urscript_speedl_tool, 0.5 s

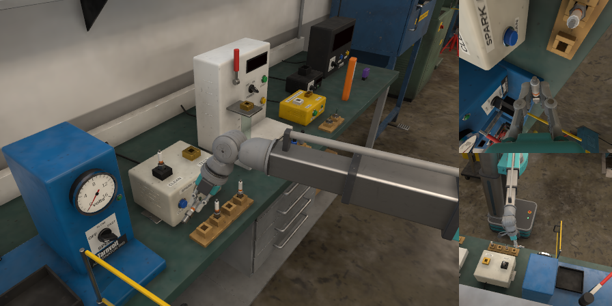R -87 602 652, -46 89 -4, 84 41 -36, 10. Camera 732, 0 56 83, 100 0 0

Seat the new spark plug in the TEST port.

speedl(in_tool([0.135, -0.026, -0.080, 0.42, 0.66, -1.28]), a=5)
rq_move(255)
